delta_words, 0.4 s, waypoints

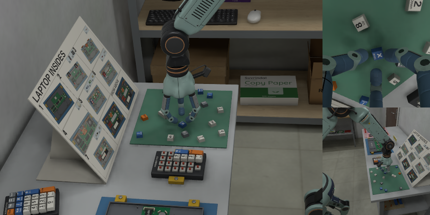R -20 922 1215, 1 100 0, -2 0 -100, 26, tips 0 -21 146, 18 10 146, -18 10 147. Base. Camera 960, -5 59 81, 100 8 0

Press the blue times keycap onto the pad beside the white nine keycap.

R down 6 near 1 tipaway 0 close 1t500501500i500500500m500500500 B500500500
